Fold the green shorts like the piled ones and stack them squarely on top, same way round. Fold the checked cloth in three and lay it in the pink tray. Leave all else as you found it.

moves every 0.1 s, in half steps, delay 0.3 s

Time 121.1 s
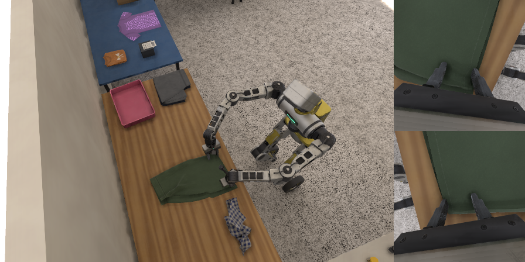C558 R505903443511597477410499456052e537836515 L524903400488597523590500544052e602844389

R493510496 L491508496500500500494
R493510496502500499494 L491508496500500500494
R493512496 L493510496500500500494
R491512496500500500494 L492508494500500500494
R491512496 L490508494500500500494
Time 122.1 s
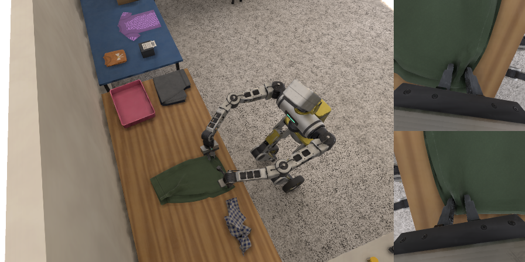C558 R502903441511597477410499456023e538837511 L521903398489597523590500544023e598844396

R493512498 L495510495500500500494
R496512499500500500496
L497512497499500498495
R498510501502500499497
R498512501 L499510496500500500497
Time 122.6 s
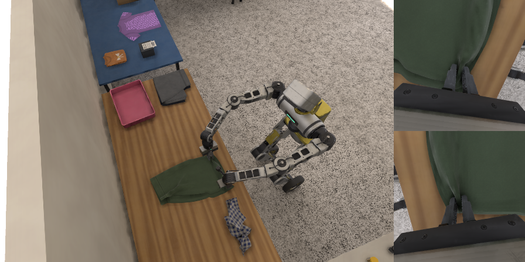C558 R500903440511597476410499456009e539838509 L520903398488597523590501544014e596844399

R500512500501498498497 L499510496500500500500
L499512496500500500497
hold
hold
L499512498498498499500
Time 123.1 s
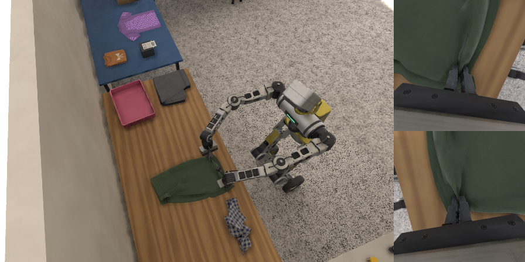C558 R500903440511597477410500456004e539838508 L519902398488596524590500543008e595844401

hold
hold
R501506502 L499504496
R502496501 L501494498
R505482503 L502482499
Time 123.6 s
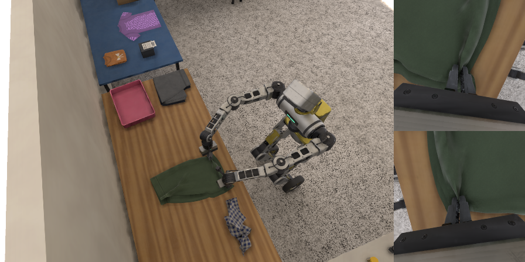C558 R500903440511597476410499456004e539838508 L519902398488597523590500544008e596844401

R507470502500500500500 L504468499
R505466503 L504464501
R503468503 L504468501
R502478501 L502478501
R502490501
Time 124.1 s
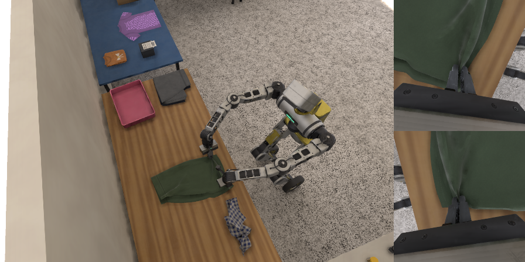C558 R501898440511597477410500456004e538836510 L520898398489597523590500544007e597842398

hold
L500500500
hold
R500500500500500500540
R500500500500500500540
R500500500500500500540
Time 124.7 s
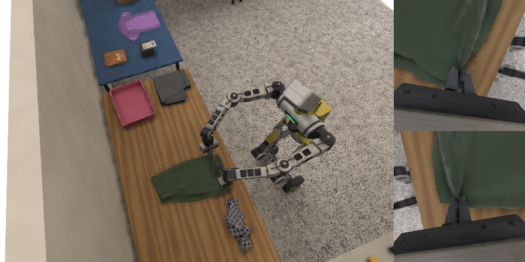C558 R501894441511597477410500456004e538833511 L520894398489597523590500544007e598840396

R500500500500500500524
hold
hold
R502502499502500501500 L500504500
R508506498 L500514500502500499500
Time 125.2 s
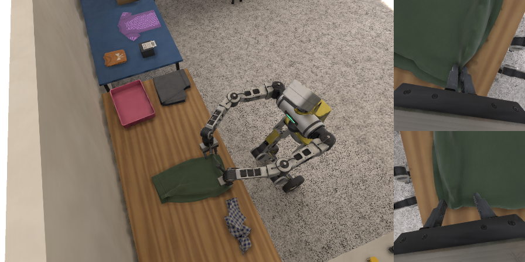C558 R501894441511597477410500456061e538833511 L520894398489597523590500544007e598840396

R512508497504500501500 L498522501502502501500
R512512499507500502500 L496524501
R514516496507500502500 L498522501
R512520492505500503500 L498520499
R512522492505500503500 L498516499
R512522491505500503500 L498512501
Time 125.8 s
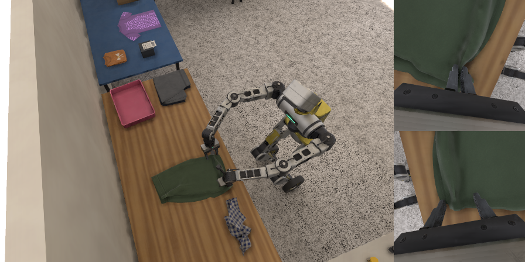C558 R503896440510597480410500456061e538833511 L520897398488596524590500543007e597842397

R508516492 L500510500
R503508497502500501500 L500510500
hold
R500500500500500500500
hold
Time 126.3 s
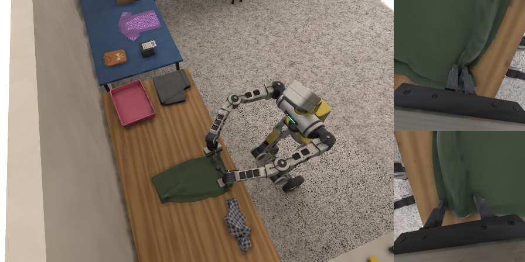C558 R507901438508598484410500456061e539834508 L519901398488596524590501543007e597843399

R498502499499500502500 L502504499
R496502499494500510500 L502500499
R496502499492500515500
R496502501492500517500
R498502499493500512500
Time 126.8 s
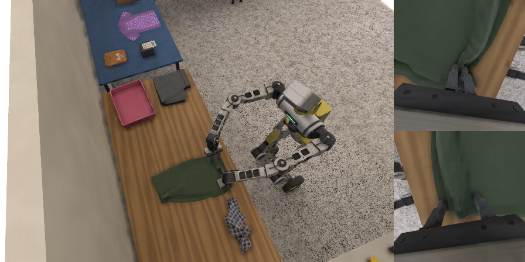C558 R506901438506599484410498456061e539834508 L519901398488596524590501543007e597843399

hold
hold
hold
R502504499
R502506499
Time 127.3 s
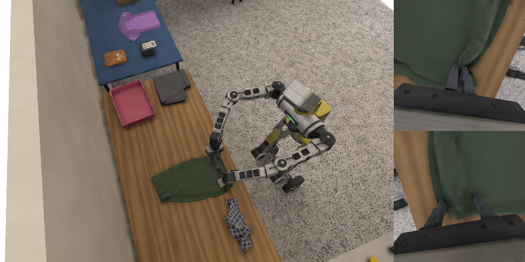C558 R506901438496598478411487456061e538832514 L519901398488596524590501543007e597843399

R499506498
R499508498
hold
L499502498
hold
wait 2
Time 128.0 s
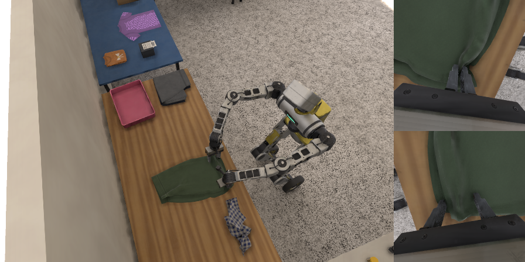C558 R506902438496598478411487456061e538833514 L519901398488596524590501543007e597843399

hold
L500502500
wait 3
R497508505
R493508512
R490508517
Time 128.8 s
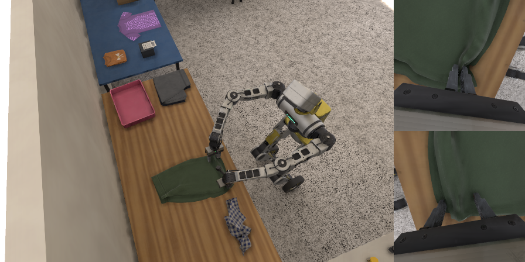C558 R506902438496598479411487456061e538833514 L519901398488596524590501543007e597843399

R490510517501500502500
R490510517
R491510519
R492512515
hold
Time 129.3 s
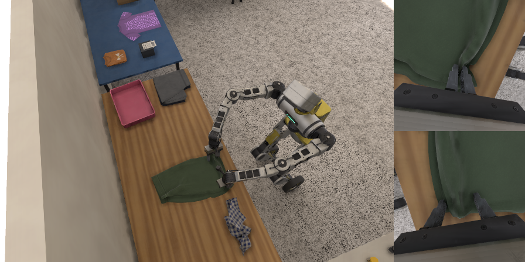C558 R505902440496597478411487456061e537833516 L520901398488596524590501543007e597843399

hold
hold
R495512505504500499500
R495514505507500494500
R495516505508500492500
R495516505508500490500
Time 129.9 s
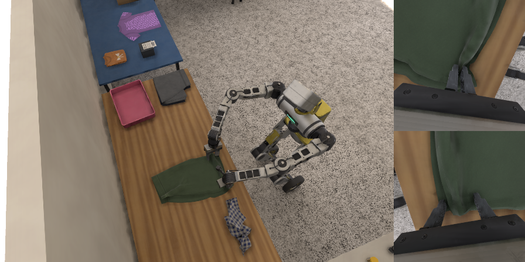C558 R504902442497597478411487457061e537833517 L520901398488596524590500543007e597843399

R497514505506500492500
R497512505505498496500
hold
R497512505
hold
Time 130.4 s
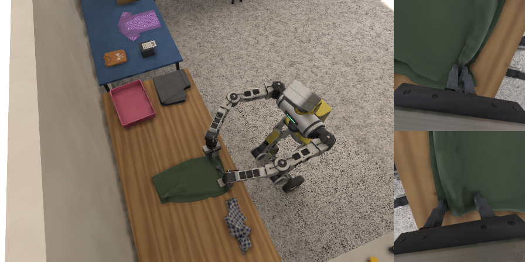C558 R504903442505598482410497457061e538835512 L520901398488596524590500543007e597843399

R497514505
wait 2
R497514503501500502494
R495514504
R492514502502500501494
R490514501
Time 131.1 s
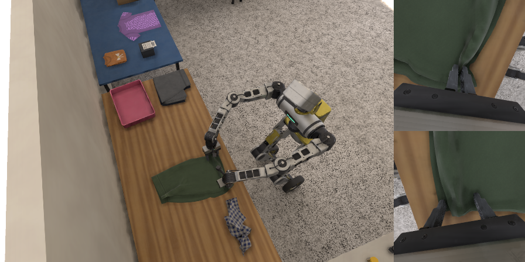C558 R504903442505598483410497456060e538835511 L520900398488596524590501543007e597843399

R490512501500500500494
R489512499
R489514499501500502494
R489514499
R491512498502500499494
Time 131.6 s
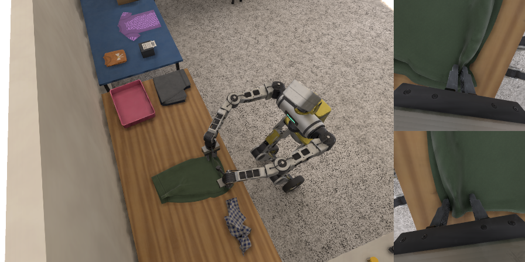C558 R502903442505598483410497457044e538836510 L520900398488596524590501543007e597843399

R491512498
R491512498501500502494
R489512499
R489512499500500500494
R491512498
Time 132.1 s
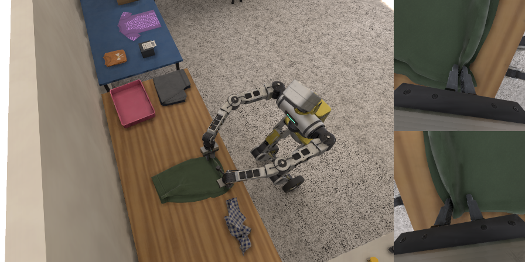C558 R500903441505599484410497457027e539837507 L520900398488596524590501543007e597843399

R491512498502500499494
hold
R496514501500500500494
R496514501
R497512503502500499497
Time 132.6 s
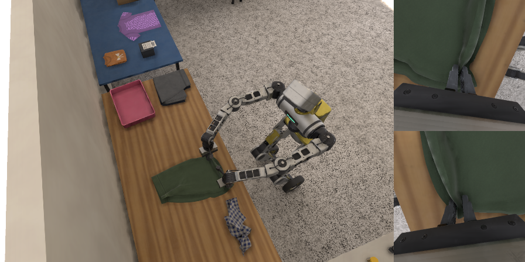C558 R498903440505599484410497457015e540838505 L520900398488596524590501543007e597843399

hold
R499514502
hold
R499512502500500500497
hold
hold
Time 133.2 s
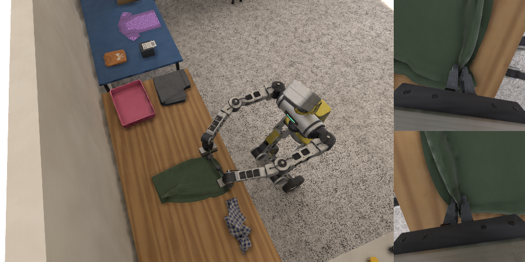C558 R498903440505599484410497457008e540838504 L520900398488596524590501543007e597843399

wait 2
R499510502 L500500500
R506496507501500498500 L507492502
R515480510501500496500 L514482506
R525468514498502494500 L524474510499502498500
R531462514496502495500 L528470513
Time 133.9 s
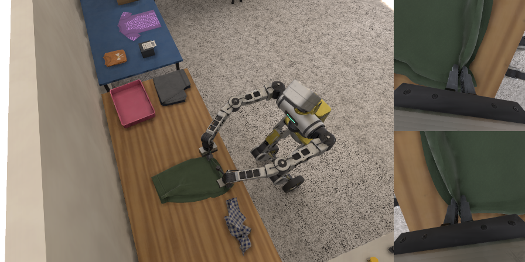C558 R498903440504598483410497456007e540838505 L520900398488596524590501543007e597843398

R535468515 L533476514
R542476516 L539480514498500501500
R549480520500502500500 L548482518499502502500
R556482524498502501500 L555484520
R563486524 L560486523501502502500
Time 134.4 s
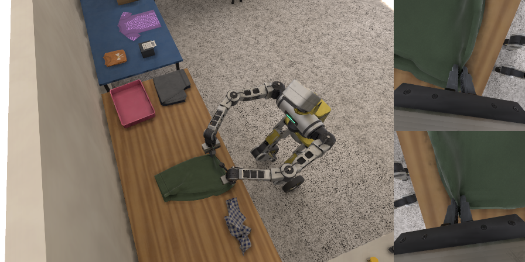C558 R505896443507598482410499457007e538832514 L526894401489597523591500542007e604840387

R567488525499500502500 L563486524499500502500
R569488527 L565488526499500502500
R570486529499502502500e505474542 L567488525499502502500
R568488527 L565488526
R565488526501500502500 L563486524501502502500
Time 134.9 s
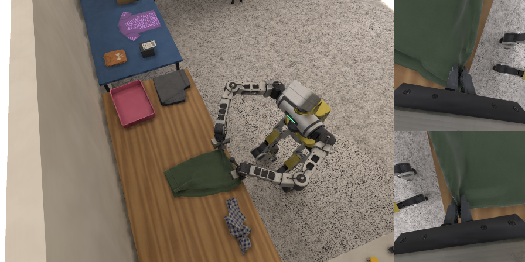C558 R520892449506598480409497458007e537826528 L540890406486597522591503542007e617838373

R563488524501500502500 L560486523501502502500
R561488525 L558488523499502502500
R558488523498502501500 L556488524
R555488520 L553490521500502500500e530486488
R551490519 L551490519500502500500e530488488
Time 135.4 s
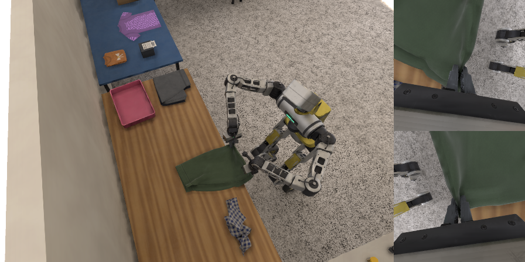C558 R538888456502598479409494459007e538820538 L558887413484596521591506541007e629837365

R546490518501500502500 L548490518
R542492518 L542492516
R537492515 L535494513498502501500
R523496508e503490503 L523496508
Re502492499 L509498504500500500500
